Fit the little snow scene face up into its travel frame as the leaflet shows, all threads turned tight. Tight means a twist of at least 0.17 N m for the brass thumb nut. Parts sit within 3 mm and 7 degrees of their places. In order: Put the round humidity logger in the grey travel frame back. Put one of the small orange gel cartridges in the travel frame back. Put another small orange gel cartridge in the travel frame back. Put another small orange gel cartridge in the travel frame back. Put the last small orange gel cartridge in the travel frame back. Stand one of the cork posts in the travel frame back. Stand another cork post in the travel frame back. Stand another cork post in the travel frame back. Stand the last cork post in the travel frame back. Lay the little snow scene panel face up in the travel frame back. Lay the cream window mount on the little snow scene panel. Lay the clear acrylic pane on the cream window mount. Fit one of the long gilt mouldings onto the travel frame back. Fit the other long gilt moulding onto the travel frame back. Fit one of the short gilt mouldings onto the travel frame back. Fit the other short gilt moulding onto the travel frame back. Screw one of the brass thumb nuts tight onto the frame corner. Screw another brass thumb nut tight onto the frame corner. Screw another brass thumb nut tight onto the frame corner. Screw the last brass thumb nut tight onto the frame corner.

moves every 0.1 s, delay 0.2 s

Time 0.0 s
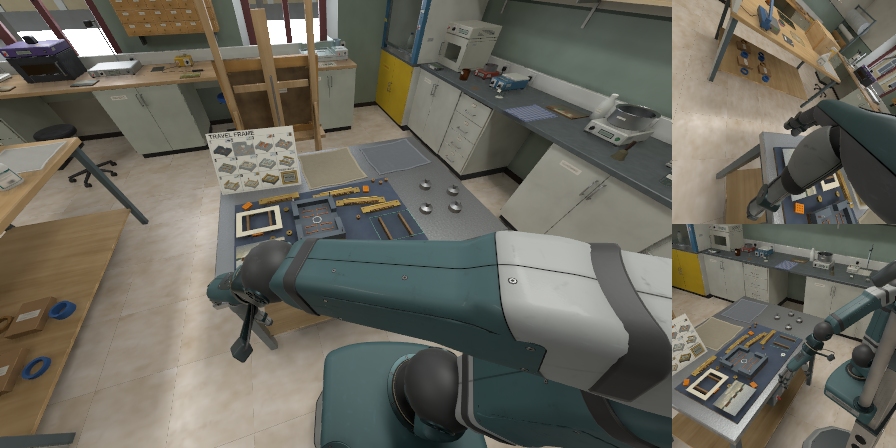C549 R454612294500600499407500538096t515488623i521606624m504606625e560531257 E501549

hold
R506503515500505500500
R514508537500512500500
R522511552500516500500
R528512556500518500500
R533511554501518500500
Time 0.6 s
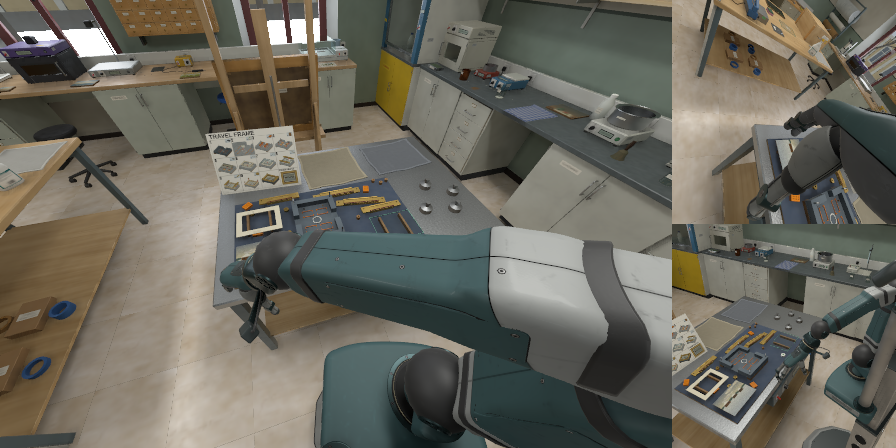C549 R459615307500600499414500551096t515488623i521606624m504606625e558531255 E501549

R538511553501518500500
R542512551501518499500
R545512548500518499500
R548512545501518500500
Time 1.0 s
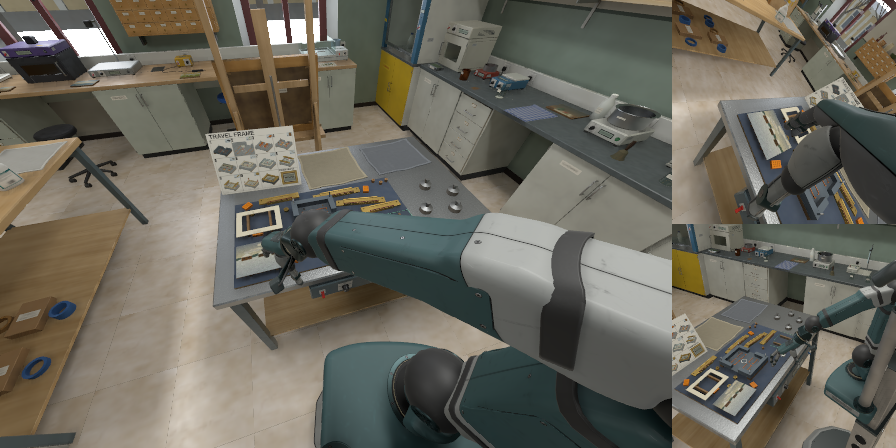C549 R475620330499600499432500574096t515488623i521606624m504606625e554530254 E501549

R551511541501518500500
R554511538501518499500
R557512534500518499500
R559512530501518499500
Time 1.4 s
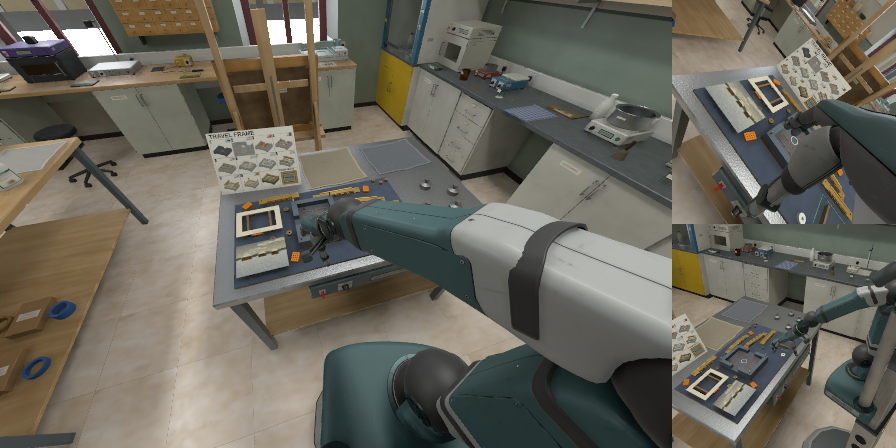C549 R495625346499600499454500589096t515488623i521606624m504606625e550530254 E501549

R561511526501518499500
R563511522501518499500
R564511518500518499500
R565511513500518499500
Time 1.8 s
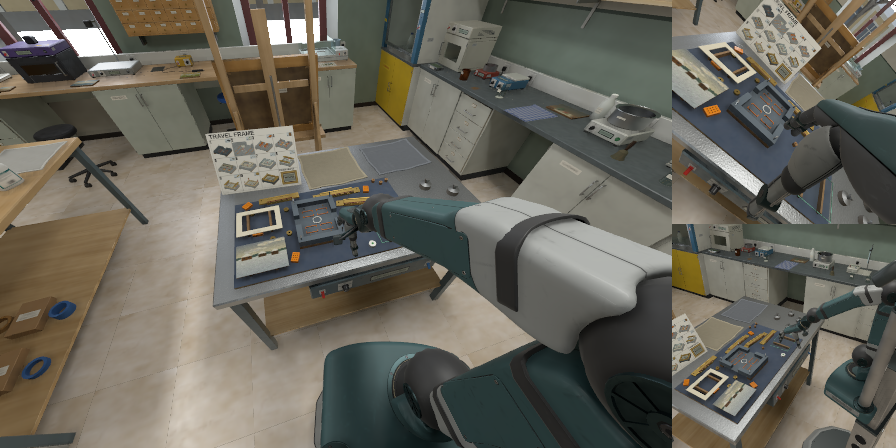C549 R519630356499600500479500598096t515488623i521606624m504606625e547530256 E501549

R566511508501518499500
R566511503501518499500
R566511499500518499500
R566511494500519499500
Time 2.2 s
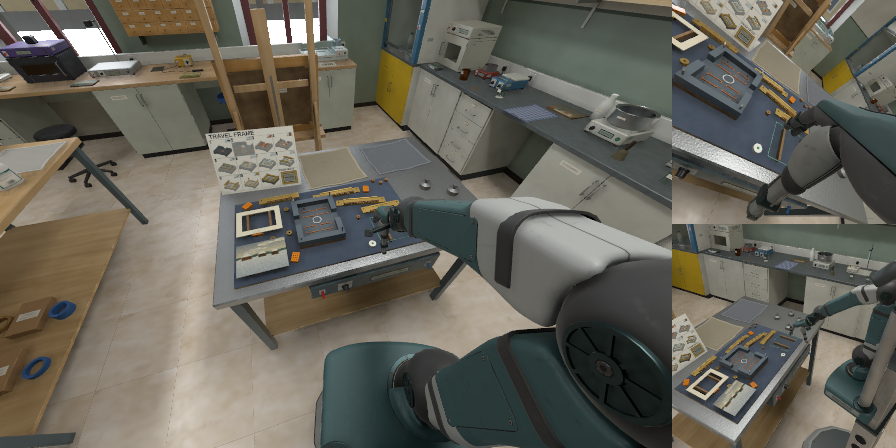C549 R542634359499600500502500600096t515488623i521606624m504606625e545530259 E501549

R566511490500519499500
R565511485500518499500
R563511481500518499500
R561510476500518499500
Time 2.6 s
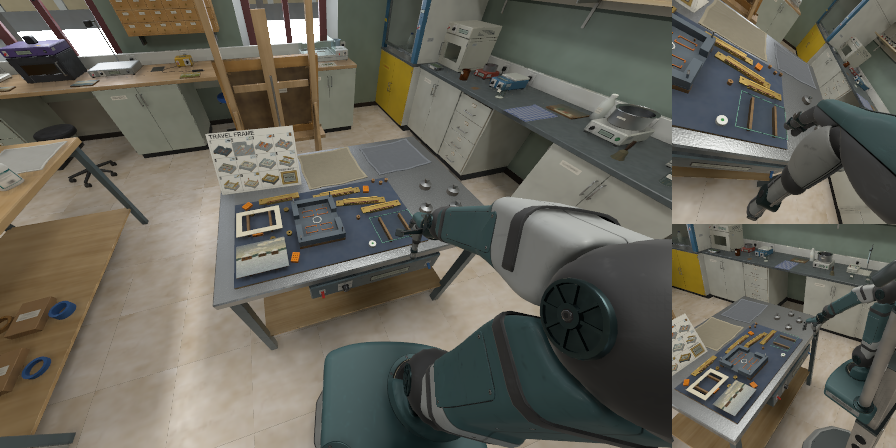C549 R567639355499600500529500596096t515488623i521606624m504606625e545529262 E501549

R560510472500519499500
R558511467500519499500
R556511464500519499500
R542508471499514499500
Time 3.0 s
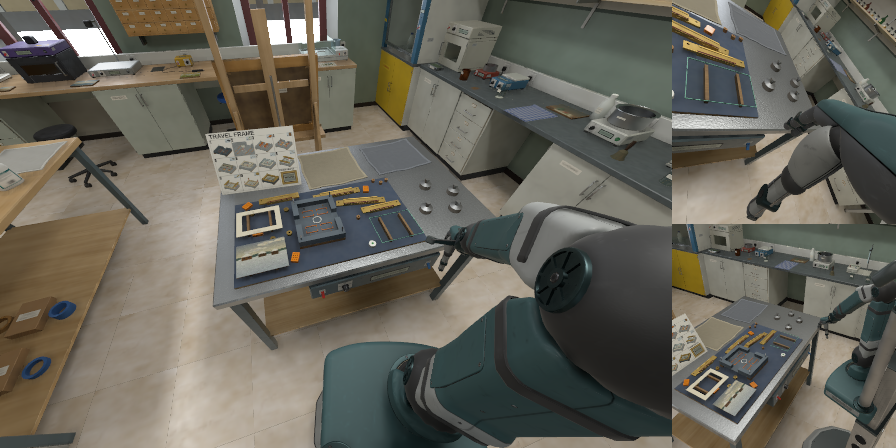C549 R591643345499600501553500585096t515488623i521606624m504606625e546529264 E501549

R521504484
hold
R503499497
hold
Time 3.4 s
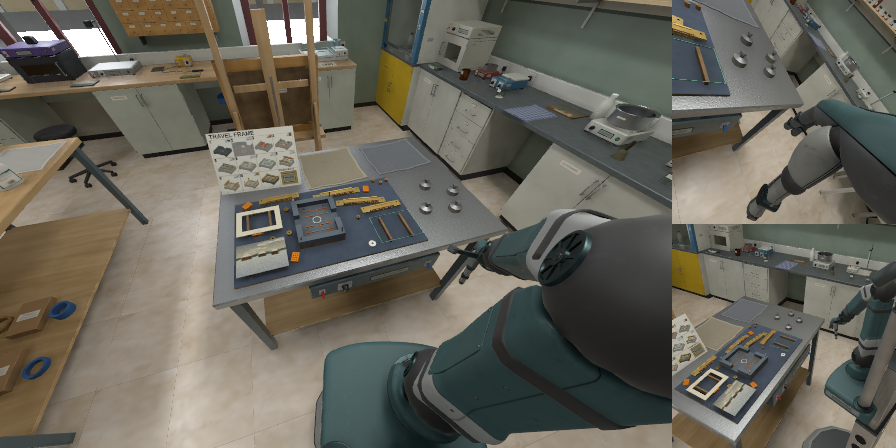C549 R601645338500600500563500577096t515488623i521606624m504606625e547530265 E501549

R501500499 B505500500
B516500500
B531500500
B545500500
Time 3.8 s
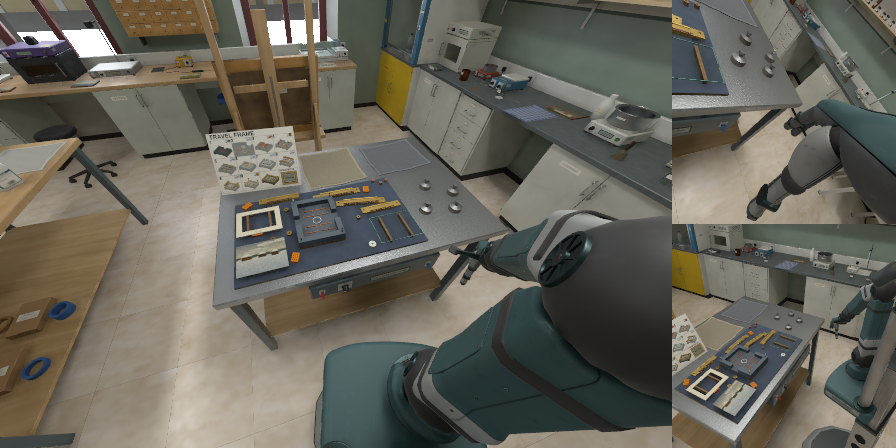C549 R602645338500600500563500577096t515488623i521606624m504606625e547530266 E501549

B554500500
B558500500
B556500500
B550500500
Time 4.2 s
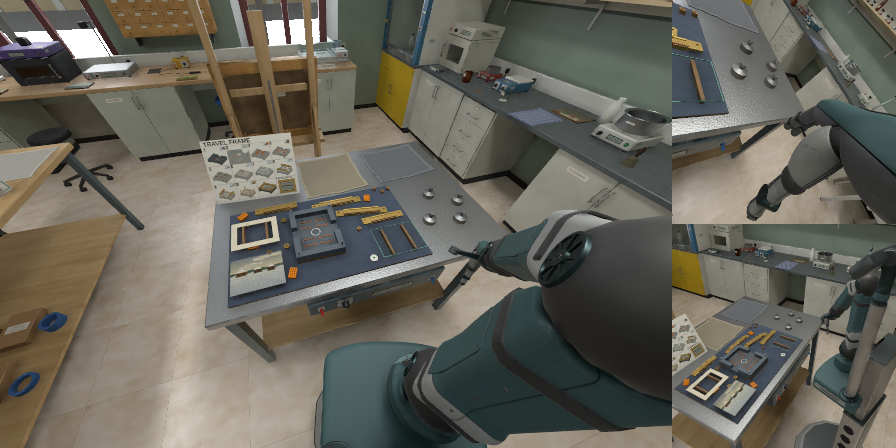C549 R602645337500600500563500577096t515488623i521606624m504606625e547530262 E501549

B539500500
B526500500
hold
hold
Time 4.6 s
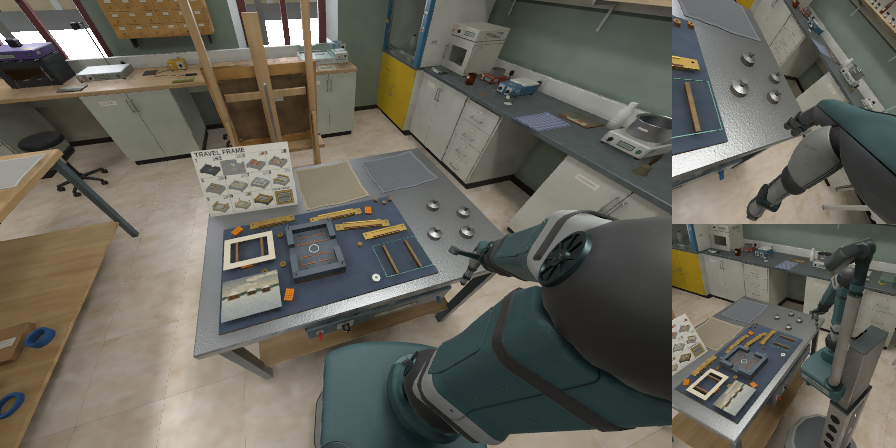C549 R602645337500600500563500577096t515488623i521606624m504606625e547530264 E501549

hold
hold
hold
hold
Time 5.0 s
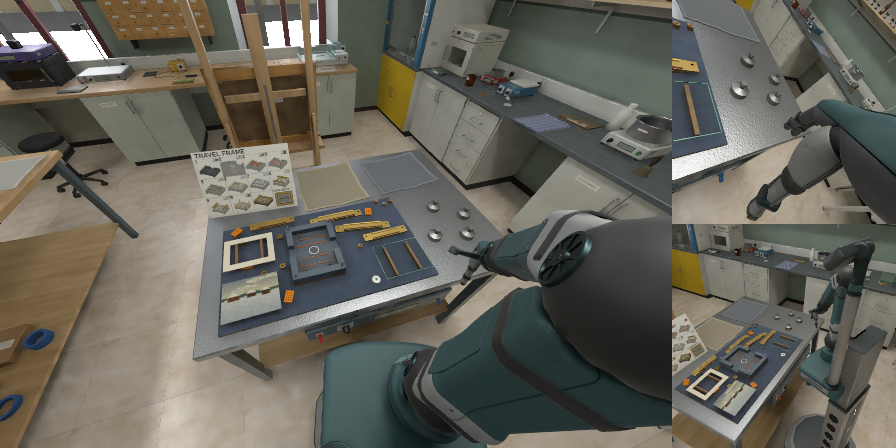C549 R602645337500600500563500577096t515488623i521606624m504606625e547530265 E501549

hold
hold
hold
hold
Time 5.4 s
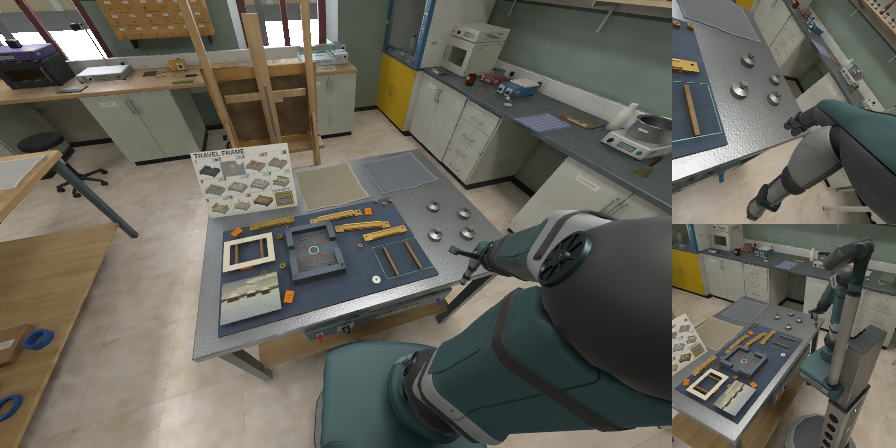C549 R602645337500600500563500577096t515488623i521606624m504606625e547530265 E501549

R500501500
R500505500e500505500
R500512500e499512499
R500515500e499516499
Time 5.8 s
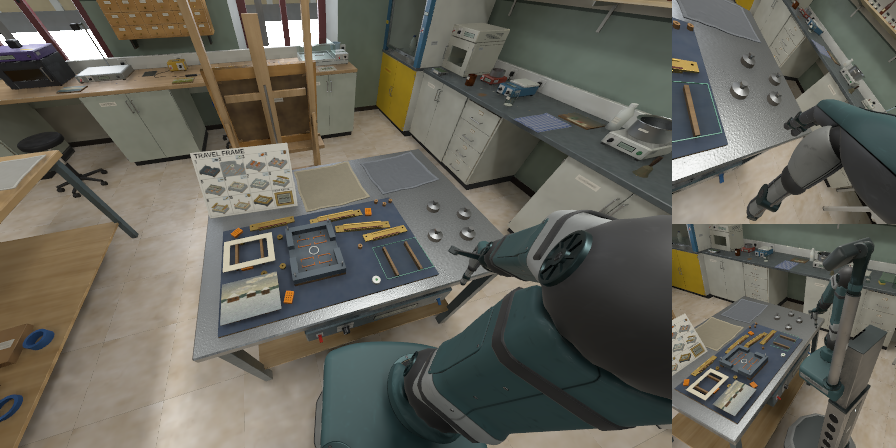C549 R602646337500600500563500577096t515488623i521606624m504606625e547529265 E501549

R500511500e499512499
hold
hold
hold
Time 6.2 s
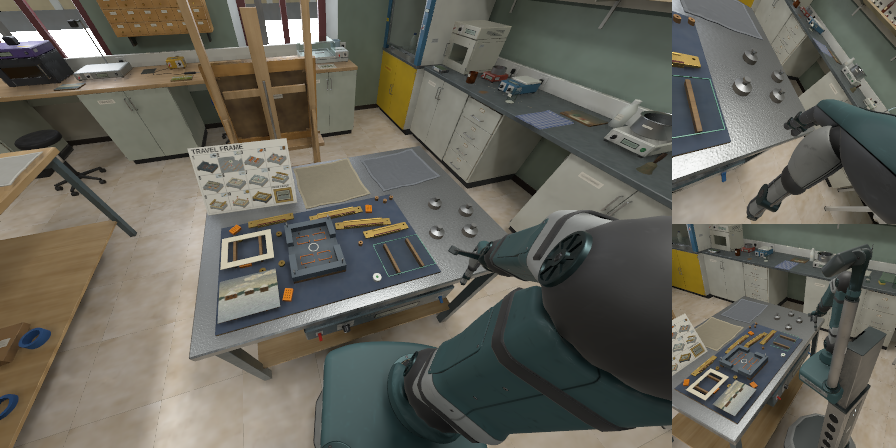C549 R602645337500600500563500577096t515488623i521606624m504606625e547530265 E501549

hold
R500500500
Ri499500500m500496500
Ri497500500m500476497
Ri496500500m501450480
Ri495500500m502446456
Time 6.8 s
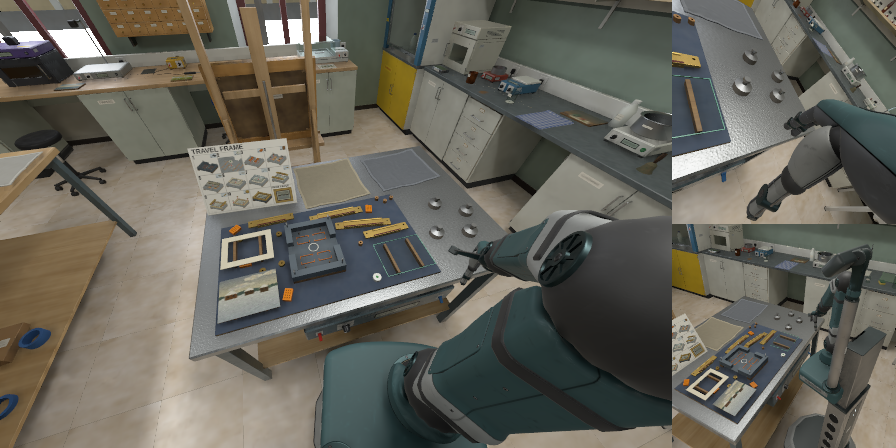C549 R602645337500600500563500577096t515488623i520606624m504598625e547530265 E501549

Rm501467457
Rm501489475
Rm501497492
Rm501499495
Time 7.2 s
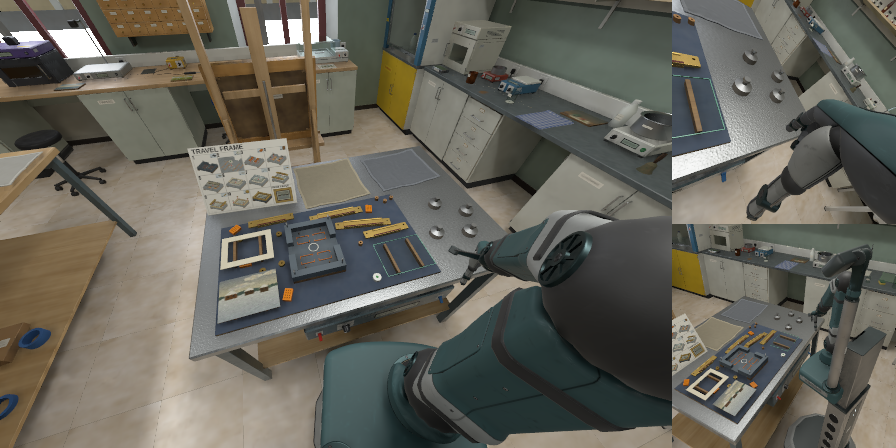C549 R602645337500600500563500577072t515488623i515605624m506545581e547530265 E501549

hold
hold
hold
hold
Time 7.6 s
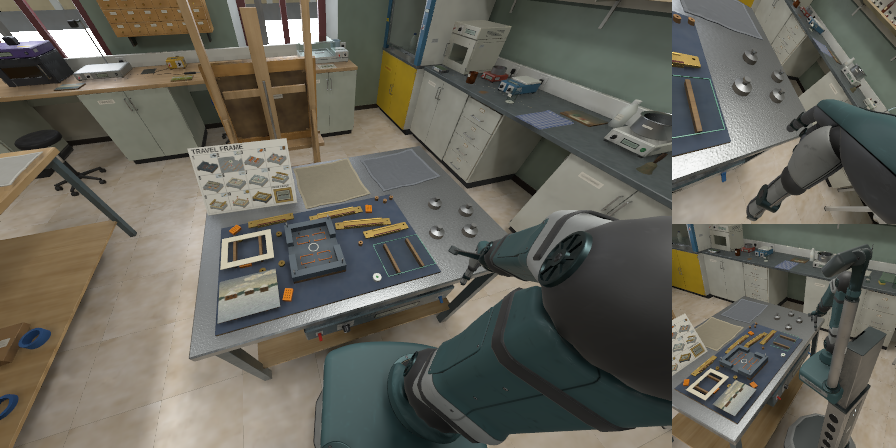C549 R602645337500600500563500577072t515488623i515605624m507544575e547530265 E501549

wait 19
R492506504492487498500t500504501i500492501
R484512507484474496500t500512502i500483502
R482514509481469496500t500512501i500484501
R481513508482468496500t500512500i500487500
R481512507483467497500t500510500i500488500
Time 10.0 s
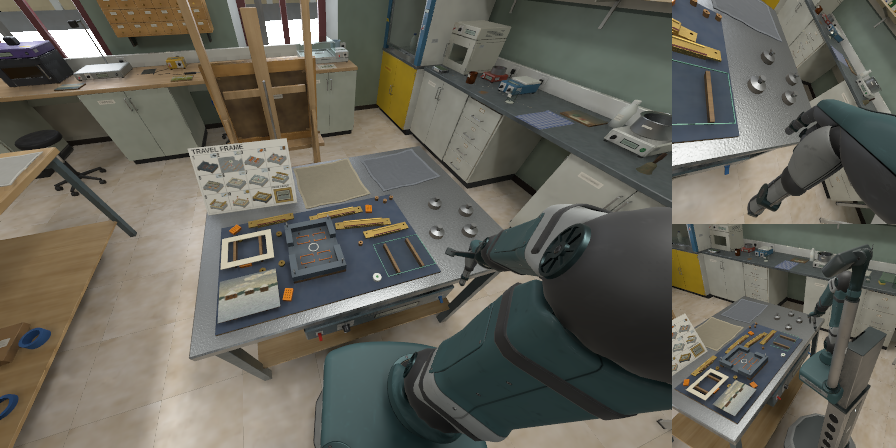C549 R598648338506599485543511590058t515496625i515593625m507544575e550530270 E501549

R480511507483467497500t500511500i500495500
R481510507484467498500t500512500i500495500
R481509507485467498500t500504500i500495500
R481508507486466499500t501516498i502479497m500500497
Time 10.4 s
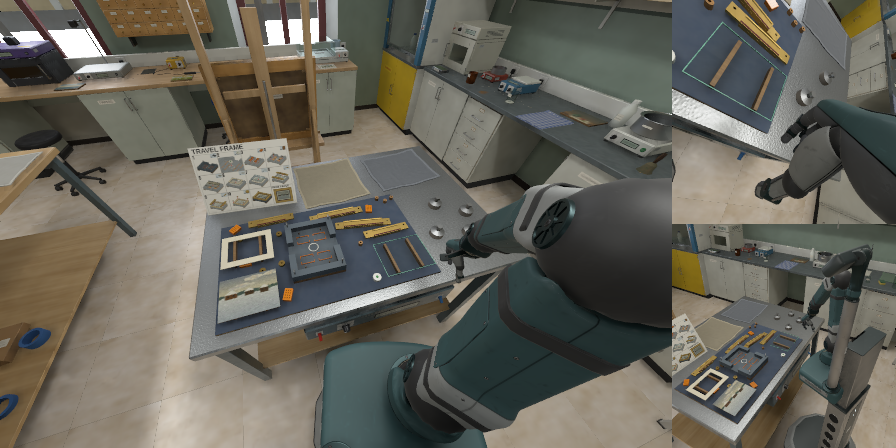C549 R590654341525591466493537593036t515511625i515580625m507544575e553531278 E501549

R481507507486466500500t500502500i500499500m499500500
R481507507486466500500t500503500i499500500
R481507507487466501500t499496500i499509501m500500501
R481507506488466502500
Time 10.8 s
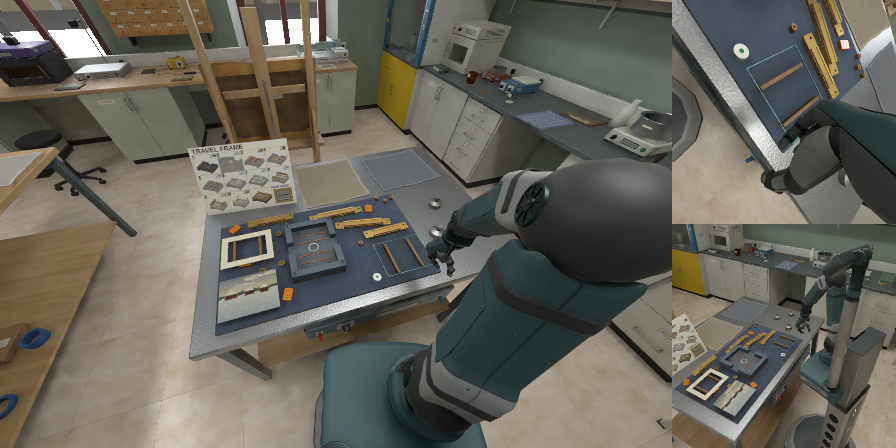C549 R584656343542584465455553572023t516519624i516571625m506544573e555534287 E501549

R481506506488466503500t500498500
R481506506488466503500
R481506507489465504500i500501500
R481506507489465505500
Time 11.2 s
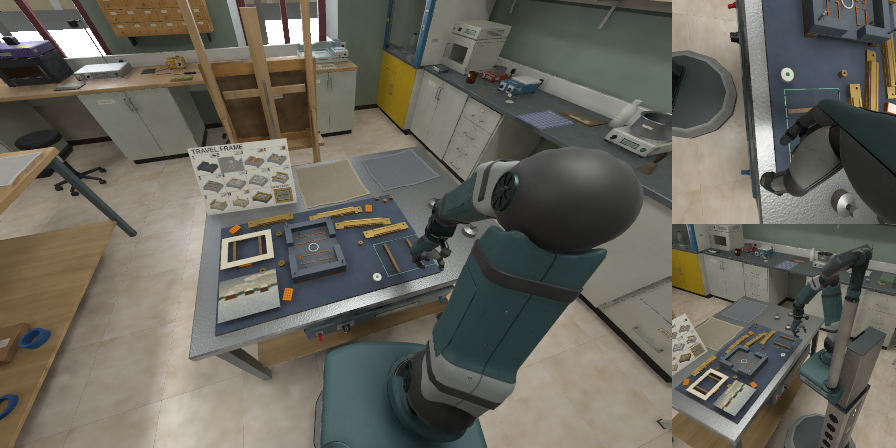C549 R575659347556580477424560524029t515516624i515577625m506544574e554537296 E501549

R480506506488465506500
R480506505488466507500
R479506505489466508500
R478506505489466509500
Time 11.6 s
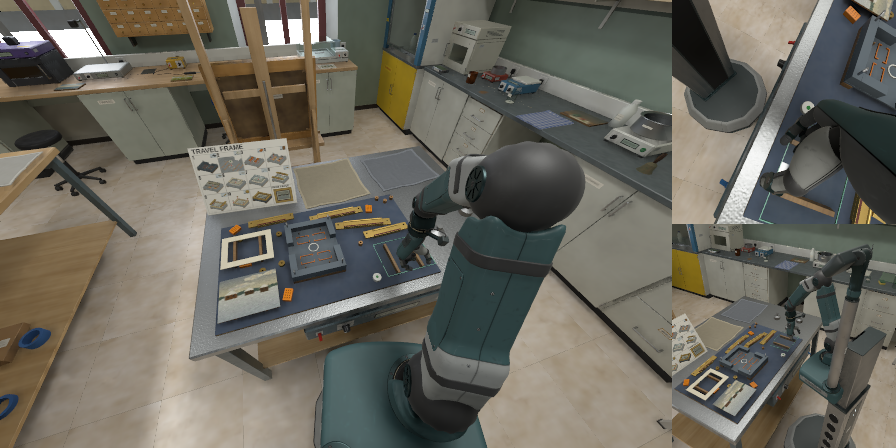C549 R566662350557582493420553473030t515516624i515577625m506544574e551540304 E501549

R477506504488467510500
R476506503488467510500
R476506502488467511500
R475506501487468512500
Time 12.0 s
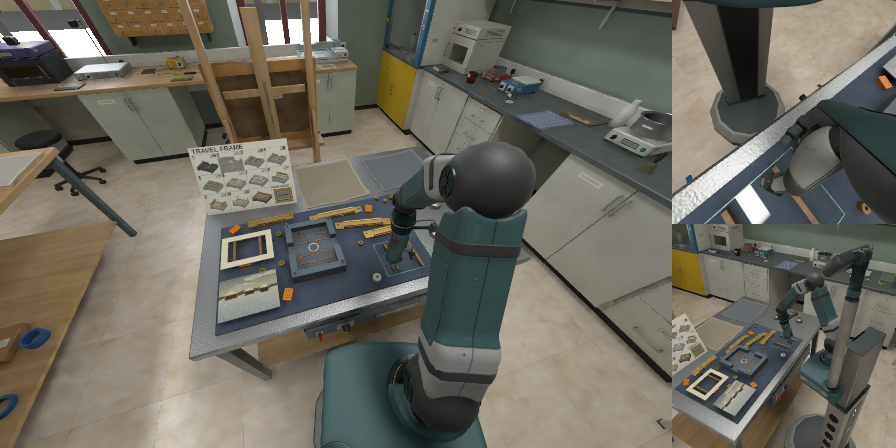C549 R555665352545589504439534428030t515516624i515577625m506544574e546545312 E501549

R474506500487469513500
R473505499486469514500
R475504498487471514500
R484503499492482509500
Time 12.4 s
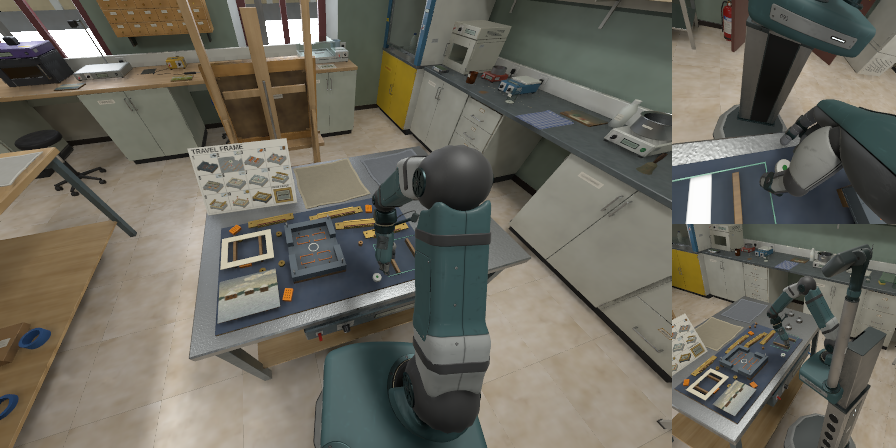C549 R543667352525597502476509403030t515516624i515577625m506544574e539551319 E501549

R495502499497494503500
hold
R502500500
hold
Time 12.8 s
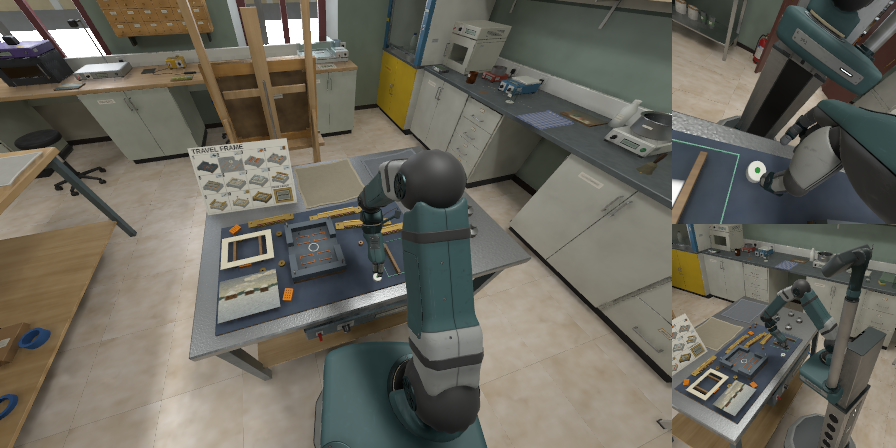C549 R538668351517598498491500400030t515516624i515577625m506544574e537553321 E501549

hold
R501523499
R502543498
R502533499
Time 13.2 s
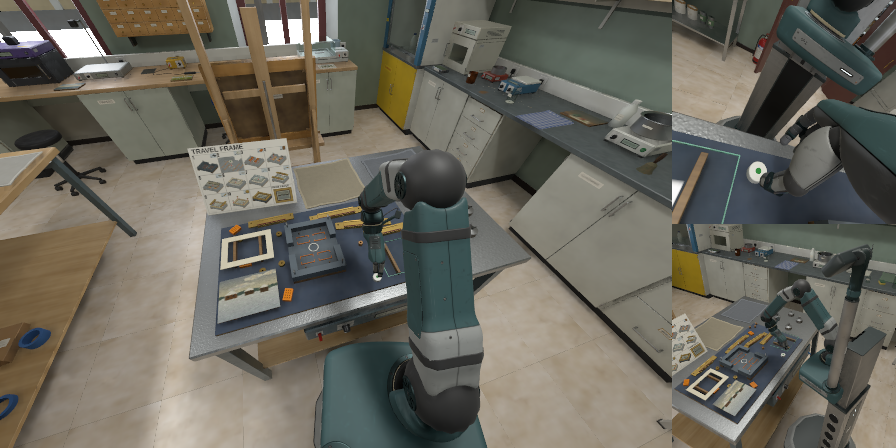C549 R539672352517598499491500400030t515516624i515577625m506544574e537555323 E501549

R501511500
hold
hold
R501507500500500500500
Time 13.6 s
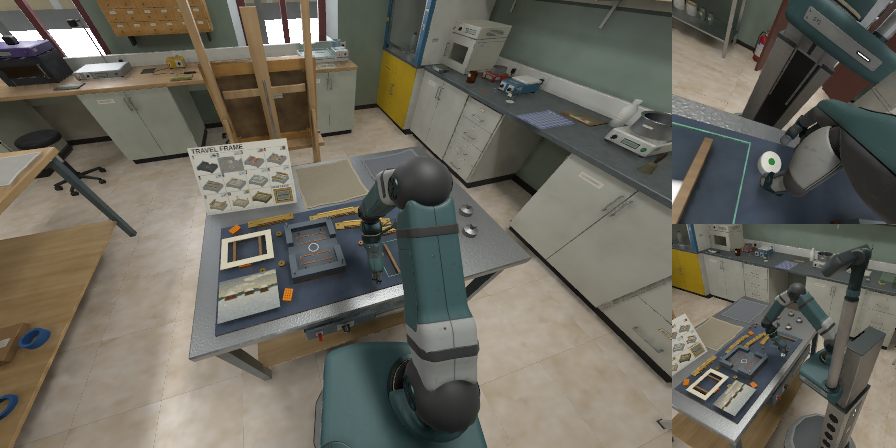C549 R539680351517598498491500400030t515516624i515577625m506544574e536559327 E501549

R501513499
R501513499
R500510500
R500506500
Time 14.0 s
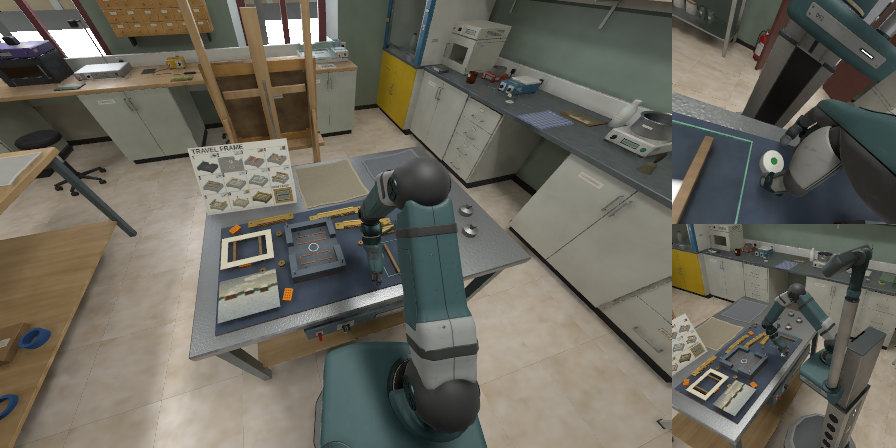C549 R539684351517599498491500400030t515516624i515577625m506544574e536562329 E501549

hold
hold
Rt500505500i500495500
hold
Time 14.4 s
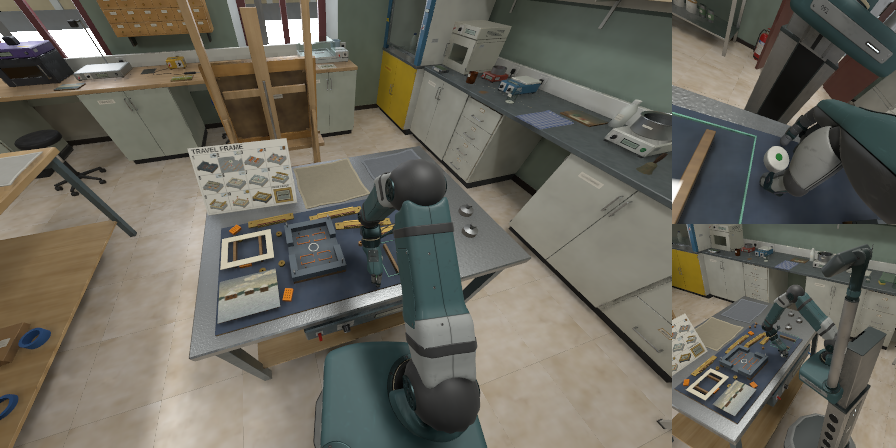C549 R540686351517599498491500400029t515516624i515577625m506544574e536563330 E501549

Rt500505500i500495500
Rt500504500i500495500
Rt500504500i500495500
Rt500504500i500495500
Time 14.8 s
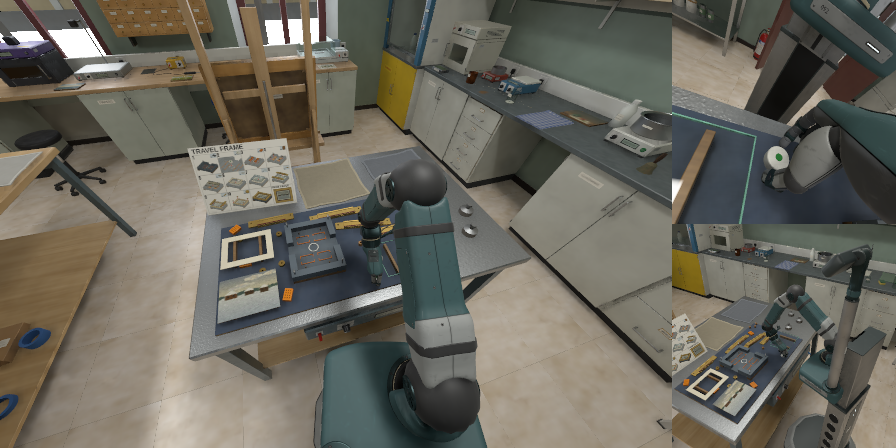C549 R540686351517599498491500400020t515522624i515570625m506544574e536563330 E501549

Rt500504500i500495500
Rt500504500i500495500
Rt500503499i500497499
Rt500506498i501494498m500500498
Rt500508498i501493498m500500497
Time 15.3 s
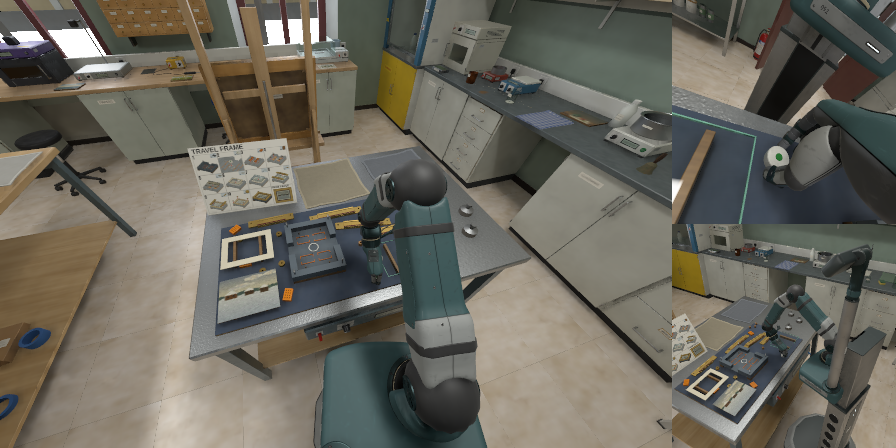C549 R540686351517599498491500400016t515525624i515567625m506544574e536563330 E501549

Ri501492498m500500497
Rm500500497
Rm500500497
Rm500500497
R500496500
